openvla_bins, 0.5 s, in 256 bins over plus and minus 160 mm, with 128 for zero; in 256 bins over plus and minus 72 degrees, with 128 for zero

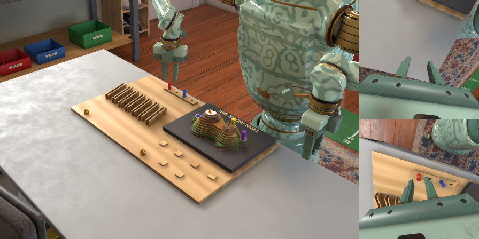R -35 -153 1448, -3 83 56, 96 17 -21, 27. L 326 74 998, -3 83 56, 66 -41 63, 44. Base. Camera 755, 3 -83 -56

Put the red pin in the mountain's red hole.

127 147 141 128 128 128 64 128 128 128 128 128 128 101 128 128 128
